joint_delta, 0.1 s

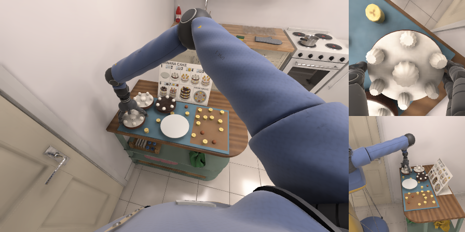R joints 95 -5 -124 80 -57 10 78, 753 193 879, 0 -1 -100, -15 99 -1, 152, tips 0 -96 175, 15 87 178, -15 87 178. Torso joints 827. Base. Head -8 51. Camera 134 -12 1636, 62 -9 -78, -14 -99 0

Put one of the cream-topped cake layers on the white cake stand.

R500500500501500500500489t500515506i500491503m500491503 B500500500
